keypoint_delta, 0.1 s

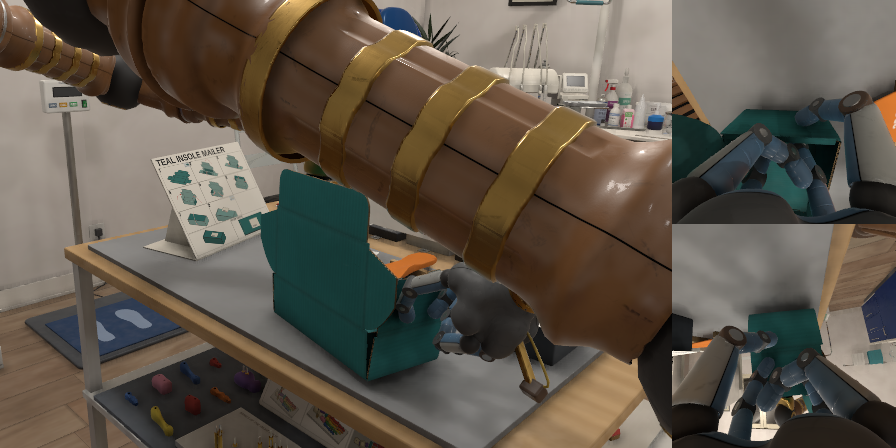R 139 379 762, -47 61 63, -78 -63 3, 42, tips 0 -27 179, -26 0 114, 0 35 179, -35 0 179. L -34 438 1036, -8 100 -1, 22 3 98, 26, tips 0 34 163, -26 1 113, 1 -11 180, -11 1 180. Base. Camera 1308, 1 29 96, 100 -3 0

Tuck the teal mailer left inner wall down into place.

R500500501504504500497498500t500501499i500500500m500500500r499501499 L500501501497500485504501514t500497498i504503507m499502499r502499499 B500500500
